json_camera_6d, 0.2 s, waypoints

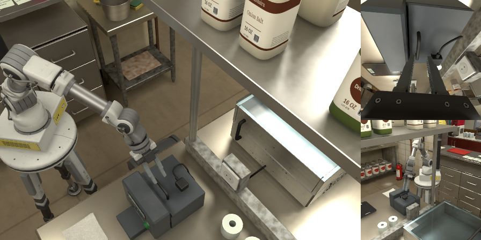R -74 192 1110, 35 77 53, 78 -55 29, 28. Camera 2051, 0 -62 -78
{"arm": {"position": [-0.074, 0.192, 1.110], "rotation": [-0.519, -0.315, 0.794, 0.780, -0.555, 0.290], "gripper": 0.028}}

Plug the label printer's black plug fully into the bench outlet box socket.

{"arm": {"position": [-0.073, 0.205, 1.120], "rotation": [-0.536, -0.311, 0.785, 0.796, -0.496, 0.348], "gripper": 0.028}}
